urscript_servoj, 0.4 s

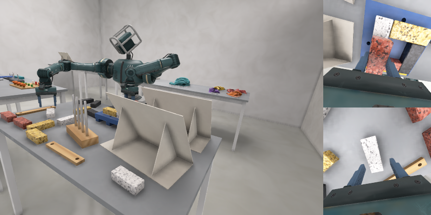R joints 94 48 -101 75 -86 82 -22, 550 -331 76, 2 -1 -100, 75 -66 2, 70. L joints 123 46 -126 114 -73 72 43, 418 208 129, 1 0 -100, -26 -97 0, 45. Torso joints 335. Base. Camera 1346 664 432, -93 -23 -29, -27 96 8
servoj([1.6341, 0.8380, -1.7592, 1.3147, -1.5073, 1.4338, -0.3811]) # right
rq_move(93) # right
servoj([2.1516, 0.7996, -2.1967, 1.9811, -1.2790, 1.2535, 0.7457]) # left
rq_move(151) # left
set_torso([0.335])
set_base([0.000, 0.000, 0.0000])

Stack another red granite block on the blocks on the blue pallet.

servoj([1.6346, 0.8392, -1.7594, 1.3166, -1.5078, 1.4337, -0.3803]) # right
servoj([2.1584, 0.8062, -2.2003, 1.9867, -1.2780, 1.2552, 0.7523]) # left
rq_move(174) # left
set_base([0.000, 0.000, 0.0001])
